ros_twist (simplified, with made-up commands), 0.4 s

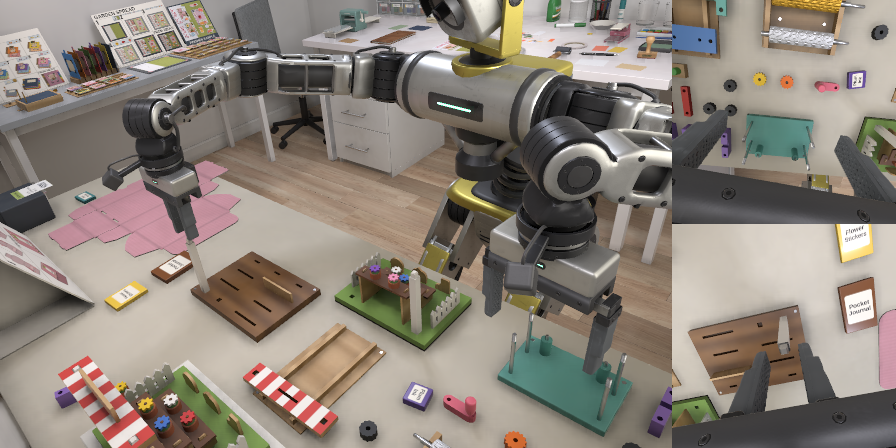R 549 -244 159, 0 0 -100, 12 -99 0, 30. L 380 344 197, 0 0 -100, 0 -100 0, 110. Base. Camera 770 544 617, -48 -69 -54, -77 63 -12

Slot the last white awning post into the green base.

right_twist: {linear: {x: 0.000, y: 0.000, z: -0.100}, angular: {x: 0.00, y: 0.00, z: 0.00}}
right_gripper: {position: 0.030}
left_twist: {linear: {x: 0.000, y: 0.000, z: 0.000}, angular: {x: 0.00, y: 0.00, z: 0.00}}
left_gripper: {position: 0.110}
cmd_vel: {linear: {x: 0.000, y: 0.000}, angular: {z: 0.000}}
